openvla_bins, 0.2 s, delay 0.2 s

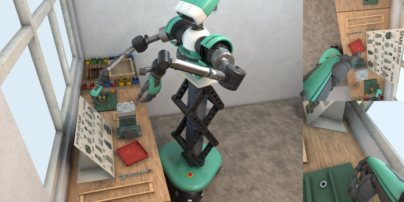R -379 20 1823, 4 83 56, -65 45 -62, 2, tips 18 34 106, 19 58 108, 6 44 66, -10 40 59, -21 40 53. L -54 -62 1178, -62 0 78, -27 -94 -22, 10, tips 69 -88 87, 29 -109 120, 5 -116 127, -18 -110 121, -41 -93 104. Base. Camera 1057, -4 -83 -56

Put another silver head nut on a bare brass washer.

128 128 128 128 128 128 0 128 128 128 128 128 128 128 128 128 128 128 128 128 128 128 128 128 128 128 128 128 26 128 128 128 128 128 128 128 128 128 128 128 128 128 128 128 128 128 128
